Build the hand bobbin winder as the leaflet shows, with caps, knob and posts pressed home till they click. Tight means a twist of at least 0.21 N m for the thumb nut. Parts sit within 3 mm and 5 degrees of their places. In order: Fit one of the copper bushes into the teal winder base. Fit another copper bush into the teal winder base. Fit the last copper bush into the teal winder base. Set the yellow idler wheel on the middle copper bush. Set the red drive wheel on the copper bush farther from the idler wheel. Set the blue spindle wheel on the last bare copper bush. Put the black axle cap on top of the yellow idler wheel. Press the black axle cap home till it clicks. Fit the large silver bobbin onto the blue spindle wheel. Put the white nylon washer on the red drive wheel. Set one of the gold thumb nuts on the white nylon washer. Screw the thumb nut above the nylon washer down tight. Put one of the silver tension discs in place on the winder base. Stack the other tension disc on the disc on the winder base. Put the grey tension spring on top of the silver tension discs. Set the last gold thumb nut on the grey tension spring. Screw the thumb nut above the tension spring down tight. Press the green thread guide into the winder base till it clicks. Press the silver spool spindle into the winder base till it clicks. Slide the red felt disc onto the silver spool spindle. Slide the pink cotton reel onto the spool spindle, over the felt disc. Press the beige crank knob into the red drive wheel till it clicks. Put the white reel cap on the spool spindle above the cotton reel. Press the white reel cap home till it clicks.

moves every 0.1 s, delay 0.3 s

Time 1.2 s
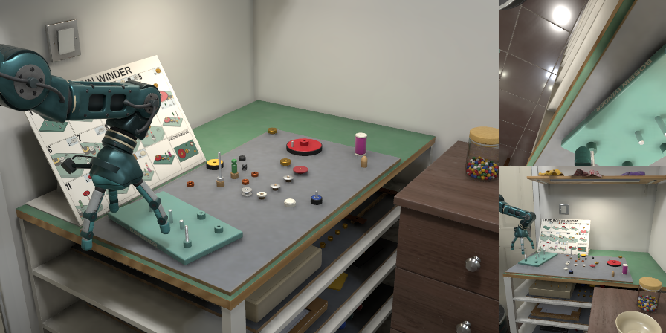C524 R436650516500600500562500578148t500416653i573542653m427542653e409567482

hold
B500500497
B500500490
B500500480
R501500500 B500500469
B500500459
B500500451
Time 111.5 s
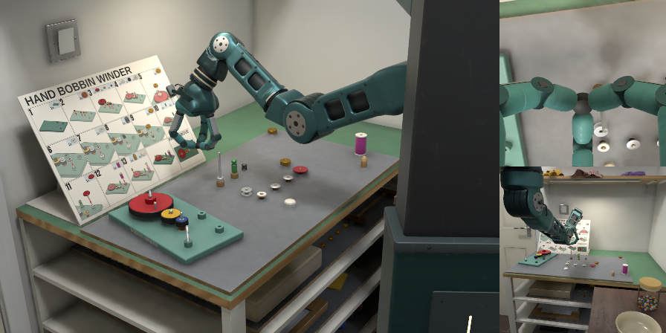C524 R466642591497600502595503531012t500486635i513507635m487507636e528612553

R489504448500487500500
R491505448500487500500
R494505448500486500500
R496505450499486500500
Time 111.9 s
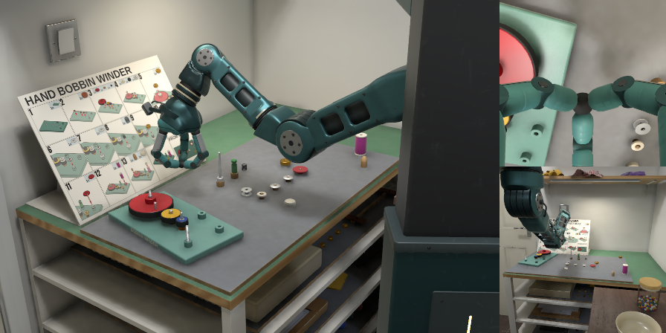C524 R458645566496600501586503551012t500486635i513507635m487507636e523619540

R498510460499489500500
R500515473500493500500
R500511487
R500504496
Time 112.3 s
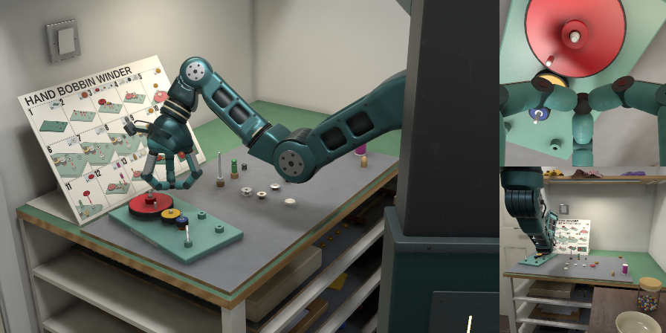C524 R456647544496600501574503567012t500486635i513507635m487507636e522624529

hold
hold
hold
R501502501
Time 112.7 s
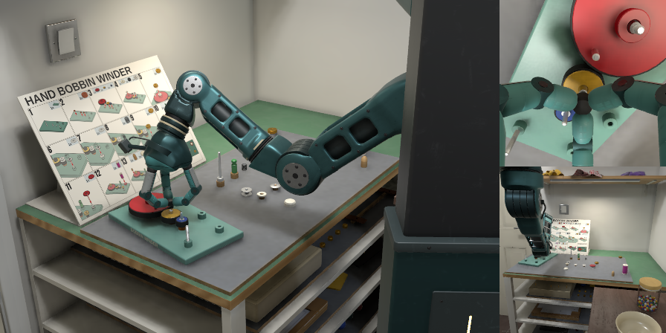C524 R456651539496600501571502570012t500486635i513507635m487507636e523626527

R501504501500500499500
R501506500
R501506500
R501506500
R500505500
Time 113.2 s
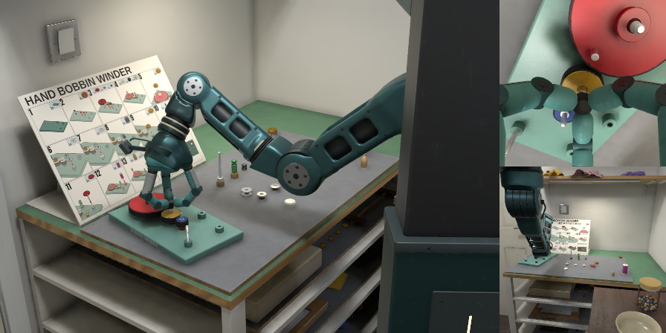C524 R456652539497600500571502570012t500486635i513507635m487507636e523626527

R500504500
R500504500
R500504500i493497496m508496494
hold
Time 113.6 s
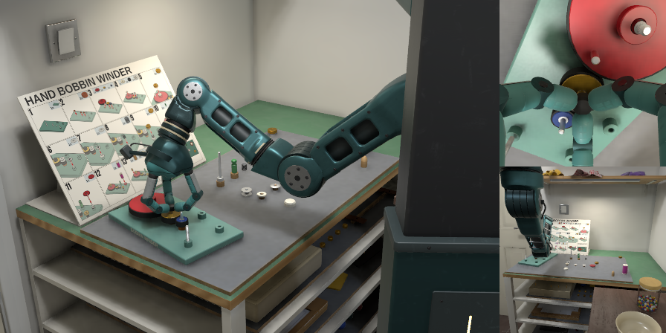C524 R456655539497600501571502570012t500486635i513507635m487507636e524627527

hold
hold
Rt500502499i496498498m504498497
Rt500500499i499500500m501500500
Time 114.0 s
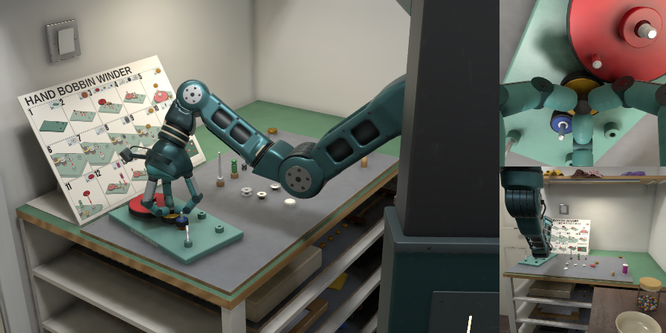C524 R456656539497600501571502570012t500486635i513507635m487507636e525628527

Rt500499500i501500500m499500500
Rt500498500i502501500m498501500
Rt500498500i502501500m498501500
Rt500497500i503502500m497502500
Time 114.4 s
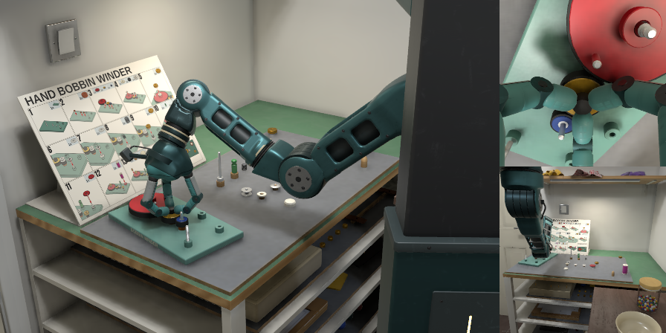C524 R456656539497600501571502570014t500484636i513508636m486508636e525628527

Rt500496500i503502500m497502500
hold
Ri502501500m498501500
Rt500499501
hold
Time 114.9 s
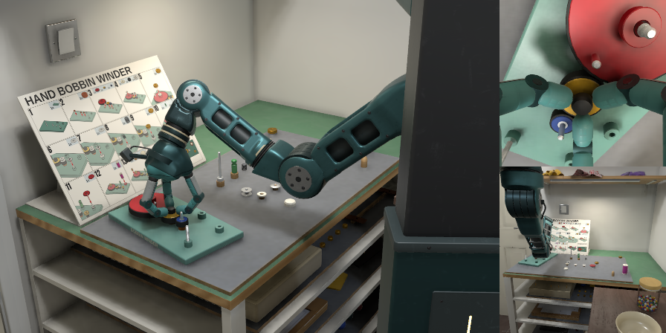C524 R456656539497600501571502570022t500480636i517510636m483510636e525628527

Ri501501501
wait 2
R500497500
R500491500
R500490500
hold
R501499500
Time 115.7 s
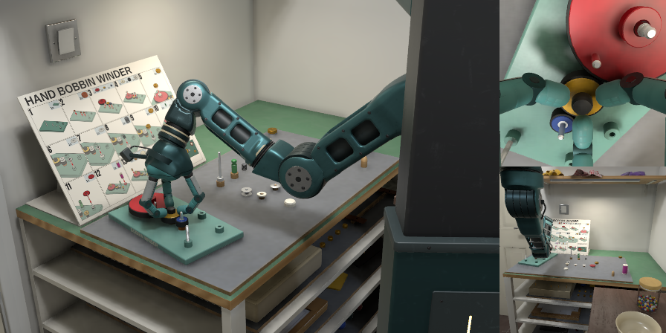C524 R456655539497600501571502570025t500479637i518511637m482510636e524627527

hold
hold
Rt500505500i495497500m504497501
Ri491495500m509495501
Rt500505500i495497500m506497500
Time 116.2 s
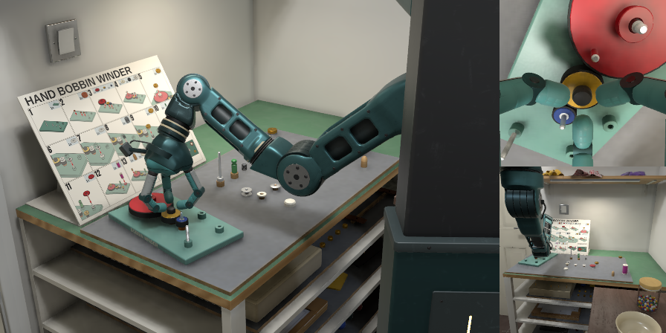C524 R456653539497600501571502570025t500479637i518511637m482510636e524627527

Rt500504500i495497500m505497500
Rt500504500
Rt500504500m502499500
Rt500502498i496498497m504498497
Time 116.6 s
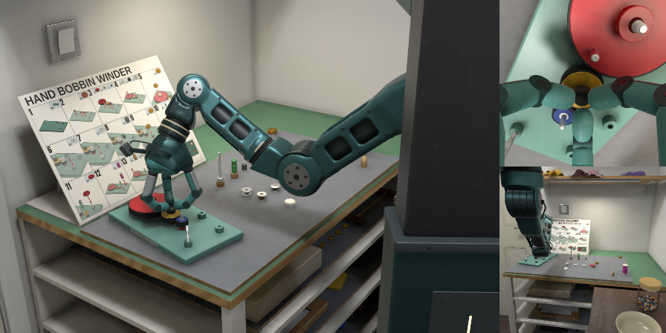C524 R456653539497600501571502570012t500485637i512507637m488507637e524627527

Rt500507495i489494492m511494492
Rt500501500i499500500m501500500
Rm498501502
hold
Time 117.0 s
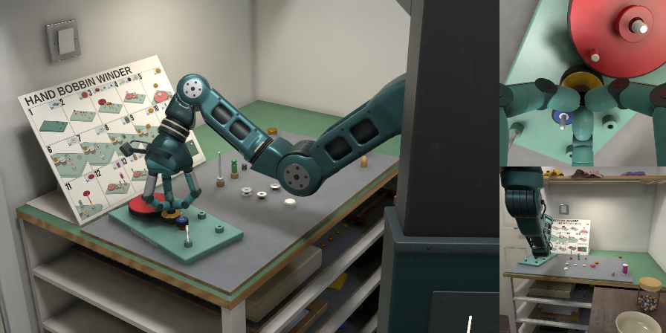C524 R456653539497600501571502570005t500488636i509505636m491505636e524627527

hold
R500502500
R500506500
R500508500
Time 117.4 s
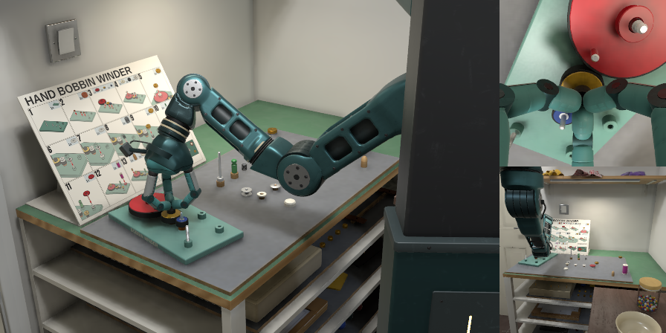C524 R456653539497600501571502570004t500489636i509505636m491505636e524627527

R500510500
R500512500
R500514500i501500501
R500515500t500501500i498499499m502499499
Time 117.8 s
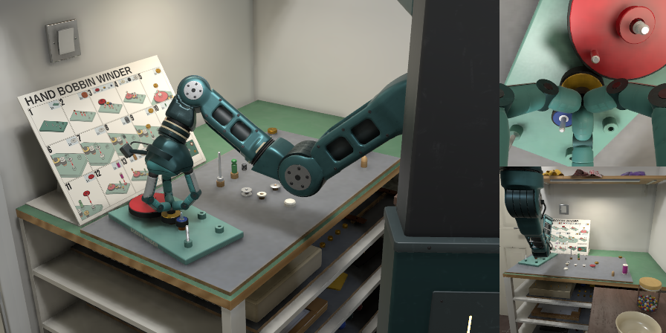C524 R456654539496600501571502570004t500489635i509505636m491505635e524627527

R500515500t500505498i493496496m507496496
Rt500509495i487493491m512493491
Rt500513492i482489485m517490486
Rt500512493i483490486m516491487
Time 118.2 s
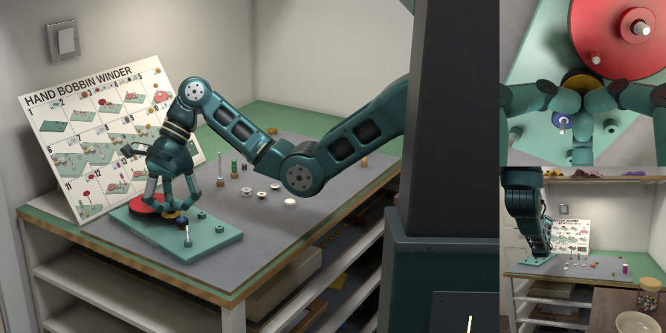C524 R456654539495600501571503570003t500490634i509505634m492505633e524627527

R502513501t500510494i484491488m515491489
R501515500t500509495i485492489m514492490
R501517500t500508496i487492491m513493492
R501518500499499498500t500507497i488493492m512493493
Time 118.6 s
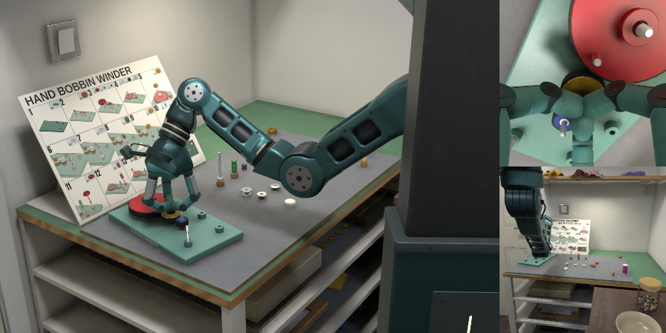C524 R456655539495600501571503570000t500493632i507504632m493504632e524627527

R501518500t500506497i489493493m511494493
Rm510494494
Ri490494494
hold
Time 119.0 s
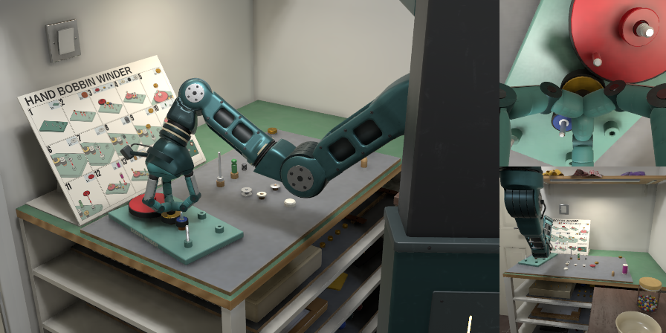C524 R456655539495600500570503571000t500493632i507504632m493504632e524627527

hold
R501512500t500504498i491495495m509495495
R501505500t500499501i497498499m502499500
R501498500t500493503i505503503m495503503
R501493500t500491504i508505504m492505504
R500493500
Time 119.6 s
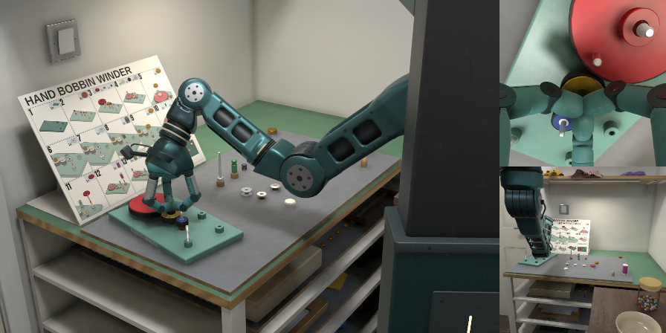C524 R456655539496600500570503571000t500493632i507504632m493504632e524627527

Rt500496502
R501499500
R500500500
R500499501500501500500t500497500i502501500m498501501
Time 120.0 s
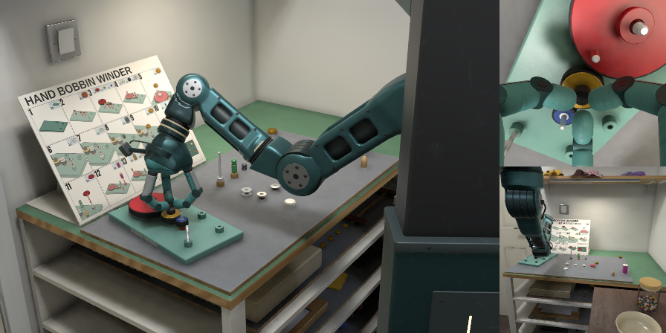C524 R456653539497600500570502571016t500484636i514508636m486508636e523626527

R503494505500504500500t500492500i507504500m493504501
R508489511500507499500t500491500i508504500m492504500
R513494519501511499500
R517502525501515499500m497502500
